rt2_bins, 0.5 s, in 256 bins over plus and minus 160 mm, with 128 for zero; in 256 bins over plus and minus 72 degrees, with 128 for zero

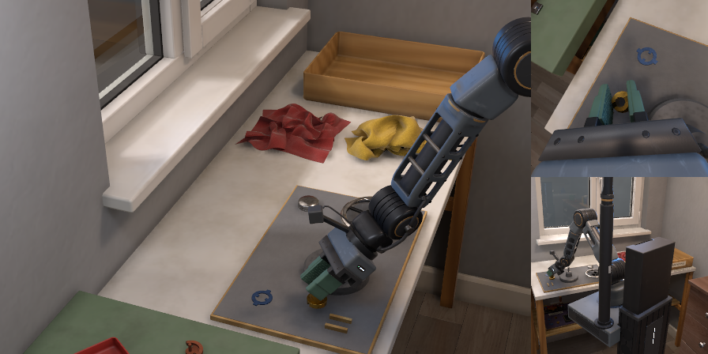R 593 32 73, 71 20 -67, 28 -96 1, 23. Base. Camera 649 1196 1018, 2 -85 -53, -100 -2 -1

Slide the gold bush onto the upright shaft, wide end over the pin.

0 112 95 182 128 128 144 223 128 128 128
